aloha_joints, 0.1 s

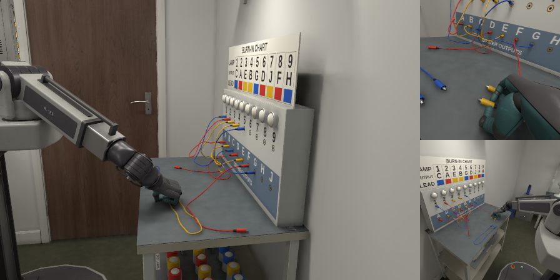R joints 42 65 77 49 -65 -62, 523 -220 -7, -5 43 -90, 99 14 0, 0, tips 19 34 101, 19 59 101, 6 35 84, -8 31 76, -18 32 69. Torso joints 700. Base. Camera 398 -1246 469, 26 94 -23, 97 -26 2
[0.726, 1.137, 0.077, 0.853, -1.137, -1.088, 0.00, 0.019, 0.034, 0.101, 0.019, 0.059, 0.101, 0.006, 0.035, 0.084, -0.008, 0.031, 0.076, -0.018, 0.032, 0.069, 0.700, 0.000, 0.000, 0.000]

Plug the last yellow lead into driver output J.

[0.725, 1.131, 0.077, 0.854, -1.132, -1.090, 0.00, 0.020, 0.051, 0.094, 0.022, 0.045, 0.093, 0.006, 0.033, 0.080, -0.008, 0.030, 0.072, -0.016, 0.031, 0.065, 0.699, 0.000, 0.000, 0.000]
